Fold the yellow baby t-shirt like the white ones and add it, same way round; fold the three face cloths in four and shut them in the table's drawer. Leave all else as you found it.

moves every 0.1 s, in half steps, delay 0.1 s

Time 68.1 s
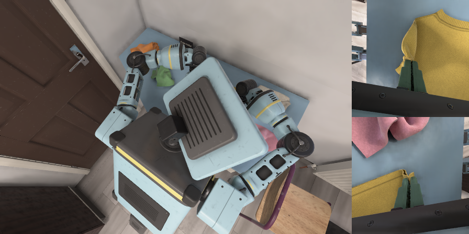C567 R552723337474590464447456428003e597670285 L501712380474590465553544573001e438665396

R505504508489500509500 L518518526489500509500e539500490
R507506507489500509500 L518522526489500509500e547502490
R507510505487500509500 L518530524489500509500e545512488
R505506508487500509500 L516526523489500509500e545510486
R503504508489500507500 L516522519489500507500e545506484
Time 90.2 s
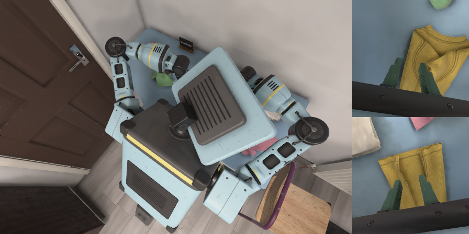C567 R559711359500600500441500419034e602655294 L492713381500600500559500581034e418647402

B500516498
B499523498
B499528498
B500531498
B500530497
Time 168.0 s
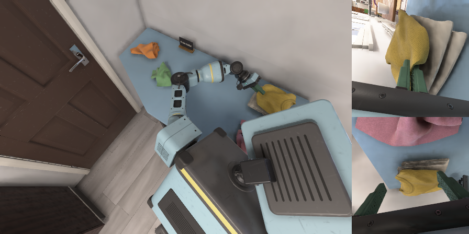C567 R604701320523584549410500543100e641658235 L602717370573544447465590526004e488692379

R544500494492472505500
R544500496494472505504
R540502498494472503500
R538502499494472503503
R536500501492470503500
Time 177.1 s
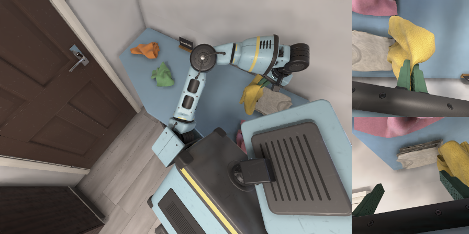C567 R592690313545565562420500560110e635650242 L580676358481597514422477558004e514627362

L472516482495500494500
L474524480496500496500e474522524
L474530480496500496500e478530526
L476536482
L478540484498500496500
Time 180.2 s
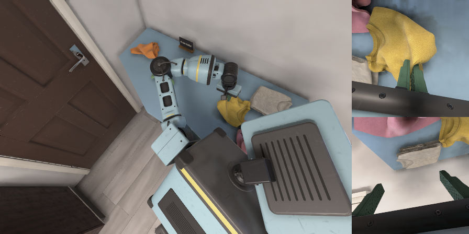C567 R592690313545565562420500560110e635650242 L551714362513599490421516559004e469659378

L476522518491500487500
L478520518491500487500
L478520518491500487500
L477520516488500483500
L479518516484500479500
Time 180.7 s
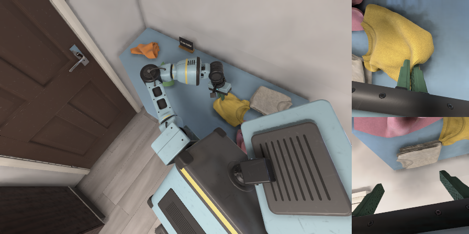C567 R592690313545565562420500560110e635650242 L545719366526595481424532557004e455667375

L479516516482500478500
L479516516484500477500
L479516516484500477500
L479514516484500477500
L479514514482500478500
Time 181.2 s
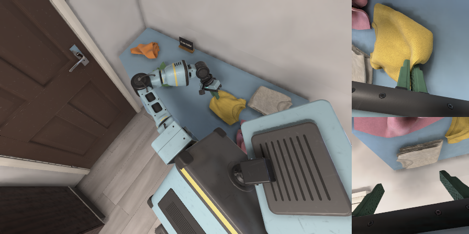C567 R592690313545565562420500560110e635650242 L539724371545583467433555550004e442674368

L479512514482500478500
L479512516484500479500
L481510516486500481500
L489506509491500487500
L496502502
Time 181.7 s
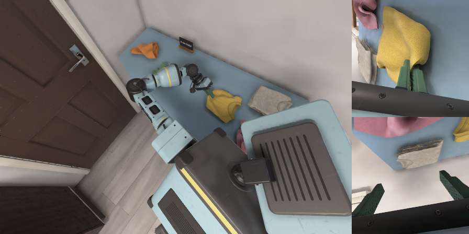C567 R592690313545565562420500560110e635650242 L534727374559568456446574540004e435677363

hold
hold
hold
L500500500500500500506
L500500502
hold
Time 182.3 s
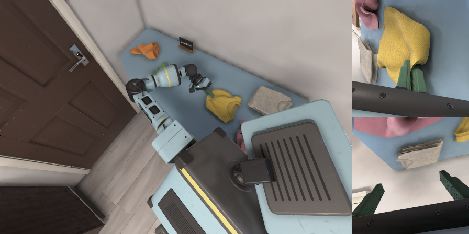C567 R592690313545565561420500560110e635650242 L534727374560567456446574540006e434677363

L498500500
hold
hold
hold
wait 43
L500500500500500500510
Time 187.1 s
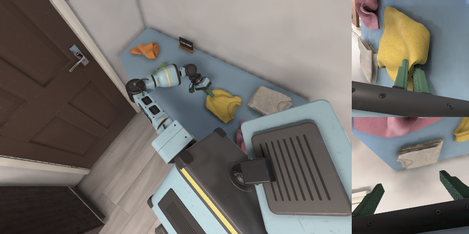C567 R592690313545565561420500560110e635650242 L534727375560567456446574540010e434677363

L500498502
L498498502500500500511
L496496502
L494496505500500500504
L489492511502500504500
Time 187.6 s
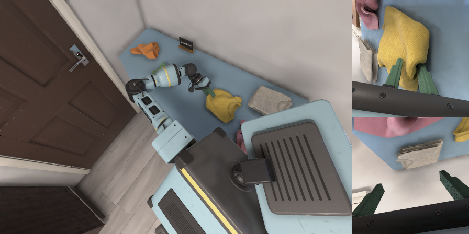C567 R592690313545565561420500560110e635650242 L533726375560567456446574540033e434677362

L481486516505500506503
L474478520505500508500
L468474525505500508503
L472470523505500508500
L479470518507500509500
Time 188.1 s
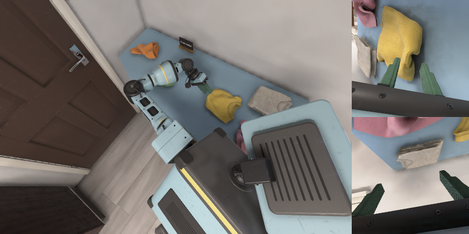C567 R592690313545565562420500560110e635650242 L527721380556572459442570542039e432677361

L491470513511500515500
L501472508514500519504
L510474503516500523500
L514474503518500522500
L520472502518500522500
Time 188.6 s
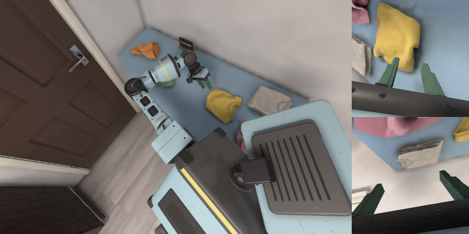C567 R592690313545565561420500560110e635650242 L526713383543584468432554550043e435675363

L528470502516500523503
L536468499516500523500
L542468496516500523500e563466535
L548468494518500524500e571458534
L555466491518500524503e583452533
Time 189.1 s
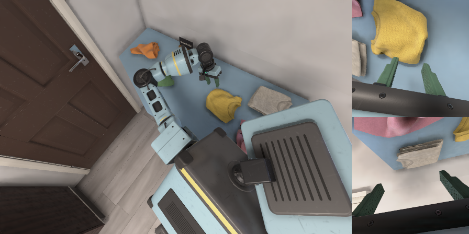C567 R592690313545564562420500560110e635650242 L535705383524595482423530557046e447669371

L563466486516500523500
L563466486516500521500
L541480490511500513500
hold
L500500500
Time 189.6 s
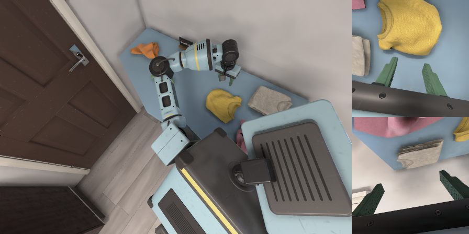C567 R593690313545565561420500560110e635650242 L549698380507600495420508559049e469658378

hold
B500501501
L500500500 B500505510
B500512526
B499521543
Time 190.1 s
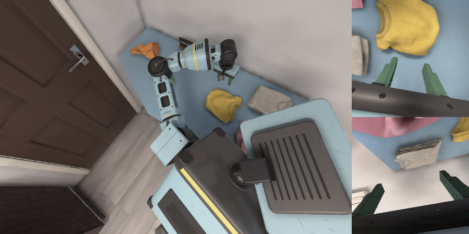C567 R590690315544565563418499558110e635650244 L545698381507600495419508558049e467658378

B499527553
B499528556
B499525552
B499520541
B499512524
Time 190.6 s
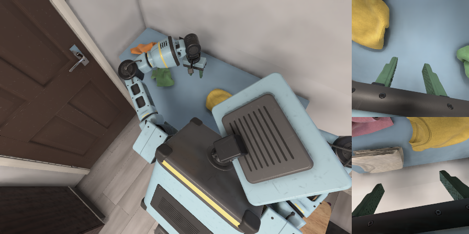C567 R564690339532565569409500541110e622650276 L507698395508600497409509541049e433658377

hold
hold
hold
hold
hold
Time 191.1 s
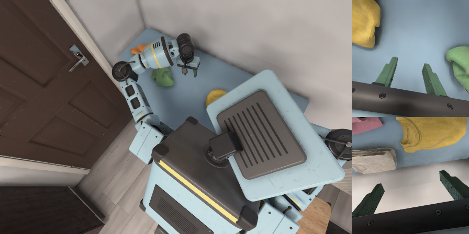C567 R561690341530565570408500539110e618650283 L502698396508600497408509539049e425658375

hold
hold
R500508496498502504495 L527504490502502504500
R499516492495502510500 L552510479503504506500
R501518492493502513494 L566512472503506506500
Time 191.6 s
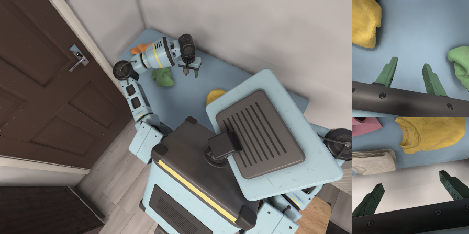C567 R560691341529566570408498540105e619650283 L505698395507600498409507540049e427657376

R503518492493504513494 L566510472505506506500
R499518492493504513500 L564510474505506508500e564478514
R499518492495502512494 L562510474503504508500
R499518492495502512500 L564510474503504506500
R499518490493504513494 L564512474505506506500
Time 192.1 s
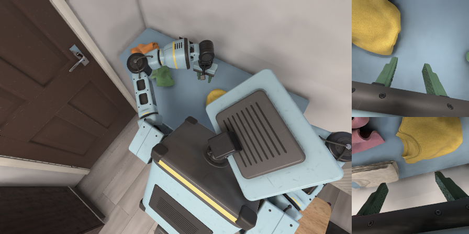C567 R560696338522573565410490542093e622655281 L523701388500600501410500544049e444653381

R499516490493504513500 L564512474505506506500
R499518492495502512494 L562510472505504506500
R499518492495502512500 L562510474505504506500
R499518490493504513494 L564510474503506506500e576488493
R499518490493504511500 L564512474503506508500
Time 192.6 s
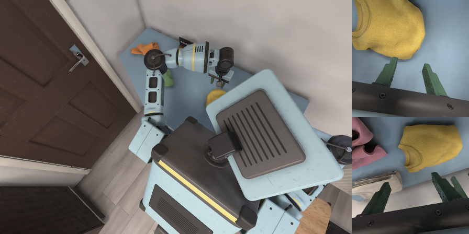C567 R560701336515579560413482546075e625661279 L540704381494600505413493548049e464651382

R499516492493502511495 L564510474505506508500
R499518492493502513500 L562512474505506506500
R501518492495504512495 L562510474505504506500
R499518490495504512500 L564510474505504506500
R497516490493502513495 L564510472505506506500e576500471
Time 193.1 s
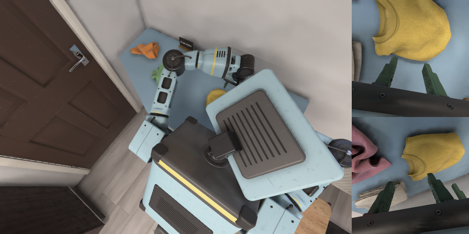C567 R560706334508583555417475550065e627666277 L557707374488599509416485552049e485650378

R499516492493502513500 L562512472503506506500e573500467
R501516492493504513495e511514487 L562510474503506506500
R499518490495504512500e509512487 L564510474505506506500
R499518490495502512495 L564510474505504506500
R499518490493502513500 L562510474505504508500
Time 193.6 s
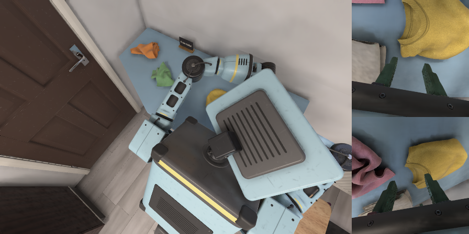C567 R559710331500587550422469554050e630670274 L574710367482598513420478556049e505651369

R499516492493502511500 L558512477505506506500
R500508496497502506500 L537506485502504504500
L512502495
R498500500
hold
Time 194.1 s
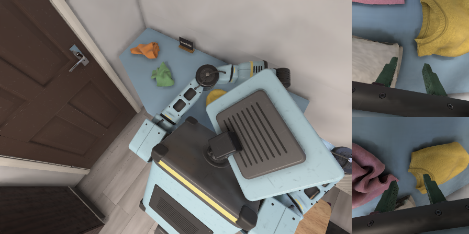C567 R559713330495588547425466556050e632674272 L584711363478596515423474558049e519654359

R498502502500500500494 L498502502500500498497
R491512511494498497500 L485514511498500496500
R480522522485498493494 L472526521495500492497
R476528528483498493500 L466530523493500491500
R478528526483498493494 L470530521493500491497e455504536
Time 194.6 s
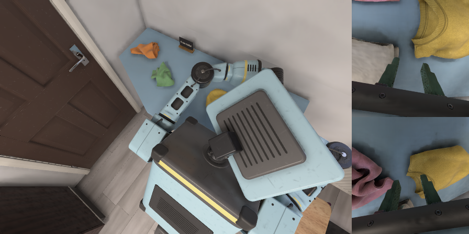C567 R556716333497591540423472557040e629674276 L580715366482598513422478558043e514656364

R483528518483498493500 L475530514493500491500e459506532
R485524513485498493494 L481528512493500493497
R487526511487498493500 L483528512495500492500
R487528511492498495500 L487530509495500494497
R489528509493500495500 L489528509495500494500
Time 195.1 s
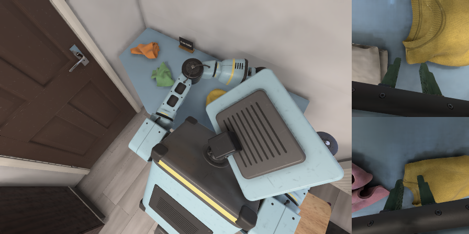C567 R552723337502596527421485559028e620675286 L574723369490599508420487559034e504658372

R493528507492500495500 L490528505496500496497
R495526507492500495500 L492528505498500496500
R496524504493500495497 L496524502498500496497
R498516500496500496500 L498516500498500496500
L500504500498500498497
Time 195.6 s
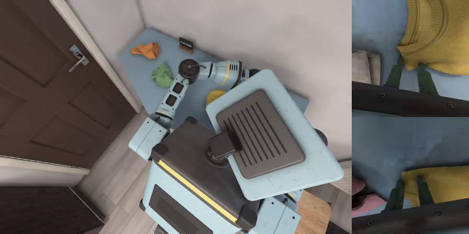C567 R550730339507598521420493560025e615677290 L572730371494600505420492559028e500663375

hold
hold
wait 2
L500502500
R500502502 L500504500
R500504502 L500506500
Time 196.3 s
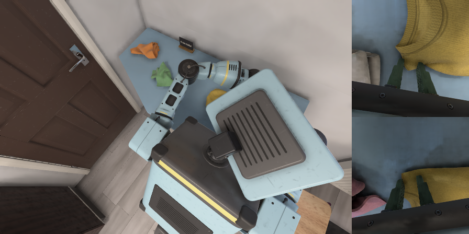C567 R550731339507598521420493560025e614678291 L572731371494600504420493559025e500664375

R500506502
R500506500 L500504500
R500506500 L500504500
L500504500
R502504500 L500504500
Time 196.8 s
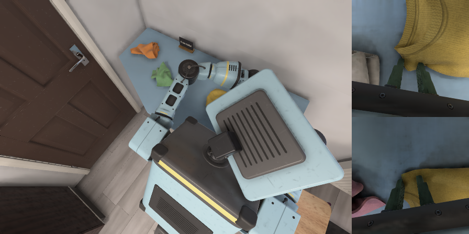C567 R550732339507598521420493560025e614678291 L572732371494600504420493559025e500664375

hold
hold
hold
R500504500500500500497 L500502500500500500496
L500504500
R502506500
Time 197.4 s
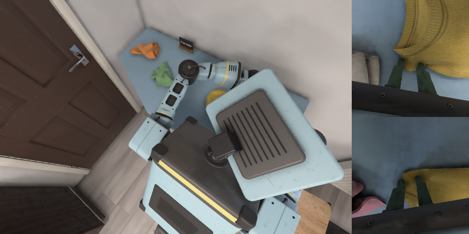C567 R550732339506598521420492559022e615678291 L572732371494600504420493559021e500664375

L500504502
hold
L500506500
R502504500
hold
hold
R502506500
hold
L500506502
hold
hold
hold
R502504500
hold
R502506500
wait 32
R502504500498500498496 L500506500500500500496
hold
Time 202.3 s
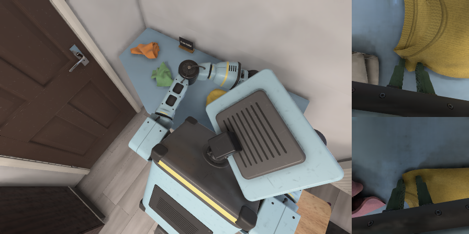C567 R550732339506598521420492559022e615679290 L572732371494600504420493559021e500665375

R502506500500500500496
R502506500500500500500 L502506500500500500497
R502506500500500500496 L502506500500500500496
L500506500500500498497
R502506500498500498497
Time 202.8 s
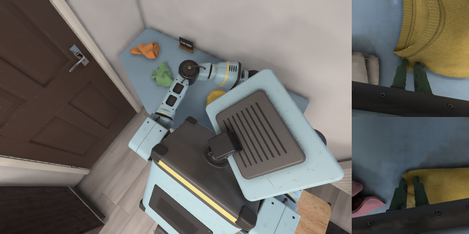C567 R550732339506597522420492559014e615679290 L572732371494600505420492559013e500665375

hold
R502506500498500500497 L502504502500500500497
L502504500500500500497
L500506500498500500497
hold
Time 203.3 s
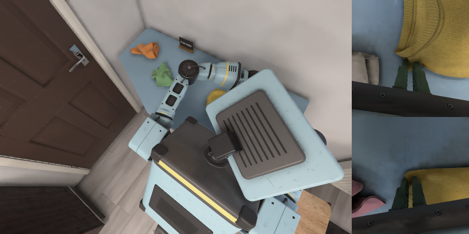C567 R550731339506598521420493559008e615679291 L572732371494600505420493559006e500665375

R500506500500500498497 L500506502500500500497
hold
R500500500500500500500 L500500500500500500505
hold
L500502502
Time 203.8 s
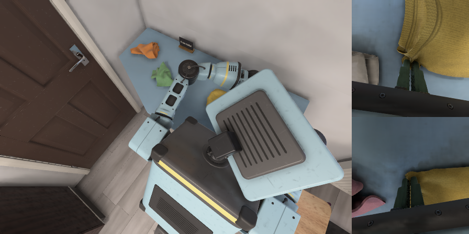C567 R550731339507597521420493559004e614678291 L572732371494600504420493559005e500665376

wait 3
R500504502 L500504500
hold
R500504500 L500504502
L500506502
hold
R500506502
hold
hold
R502504500
R502504500500500500497
hold
R500506500 L500506500500500500497
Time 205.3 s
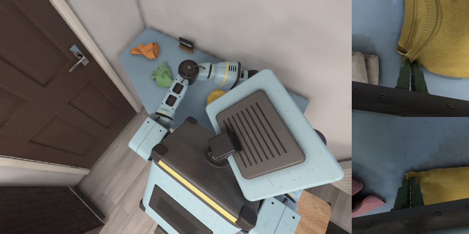C567 R550731340507597522420492559003e614678291 L572732371494600504420493559005e500665376

R500506500498500500504
hold
L500506502500500500504
hold
L500506500500500500504
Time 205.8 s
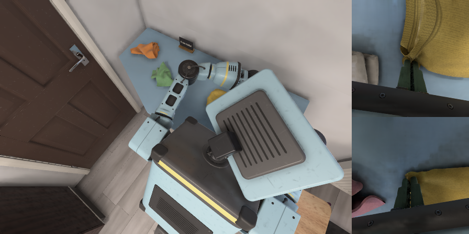C567 R550731340507597521420493559004e614678291 L572732371494600504420493559002e500665376

hold
hold
hold
hold
L500504500
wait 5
R500494500 L500494502
R498482500500500498500 L500482502498502498500
R496476500 L498474502
R494472503500500498500 L496470502498500498500
R494472503498500498500 L498470502
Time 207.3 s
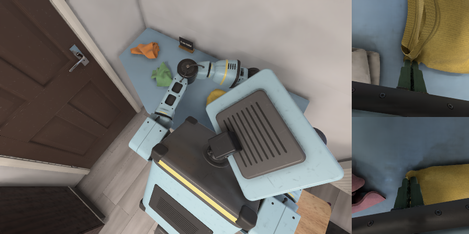C567 R550727340508597521420494559004e614677291 L571728371495600503420494560002e498664376

R494474503498500496500 L496472504498500498500
R494474505 L494474505498500498500
R492472505500500498500 L494472505498500496500
R492474505500500498500 L494472505
R491474507 L495472507498500496500
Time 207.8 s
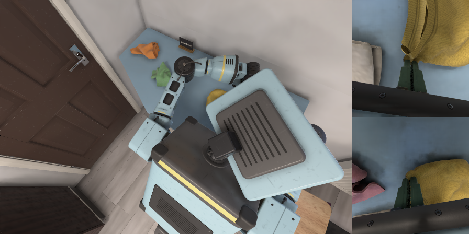C567 R548720341510597520420496559004e611672293 L570721372498600502420497560002e496661377

R489472507500500498500 L493472507496500496500
R489472509 L489472509496500496500e478486506
R487472509500500498500 L487472511498500496500e478480504
R485472509502500498500e481478512 L487472511498500496500e476486506
R483474512 L483474512496500496500e475496508
